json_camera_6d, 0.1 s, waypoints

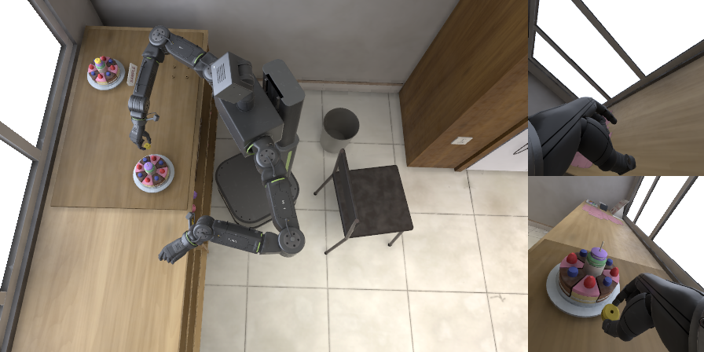R -524 -137 1680, 19 45 87, -53 80 -30, 13, tips 13 22 104, 13 57 105, 6 37 53, -9 35 48, -18 35 43. L -342 285 1365, -34 49 80, 78 -33 54, 36, tips 12 -5 105, 12 -72 105, 5 -36 62, -8 -33 55, -18 -33 50. Base. Camera 2434, 2 -33 -94
{"right": {"position": [-0.524, -0.137, 1.680], "rotation": [0.828, 0.400, -0.392, -0.526, 0.796, -0.299], "gripper": 0.013, "thumb": [0.013, 0.022, 0.104], "index": [0.013, 0.057, 0.105], "middle": [0.006, 0.037, 0.053], "ring": [-0.009, 0.035, 0.048], "little": [-0.018, 0.035, 0.043]}, "left": {"position": [-0.342, 0.285, 1.365], "rotation": [-0.525, -0.806, 0.272, 0.779, -0.327, 0.535], "gripper": 0.036, "thumb": [0.012, -0.005, 0.105], "index": [0.012, -0.072, 0.105], "middle": [0.005, -0.036, 0.062], "ring": [-0.008, -0.033, 0.055], "little": [-0.018, -0.033, 0.050]}, "base": [0.000, 0.000, 0.000]}

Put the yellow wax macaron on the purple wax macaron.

{"right": {"position": [-0.518, -0.117, 1.619], "rotation": [0.822, 0.404, -0.401, -0.533, 0.794, -0.292], "gripper": 0.000, "thumb": [0.014, 0.033, 0.101], "index": [0.014, 0.047, 0.103], "middle": [0.006, 0.038, 0.053], "ring": [-0.009, 0.034, 0.048], "little": [-0.018, 0.035, 0.043]}, "left": {"position": [-0.342, 0.285, 1.365], "rotation": [-0.521, -0.810, 0.269, 0.782, -0.326, 0.531], "gripper": 0.037, "thumb": [0.012, -0.005, 0.105], "index": [0.012, -0.072, 0.105], "middle": [0.005, -0.037, 0.062], "ring": [-0.008, -0.033, 0.055], "little": [-0.018, -0.032, 0.051]}, "base": [0.000, 0.000, 0.000]}
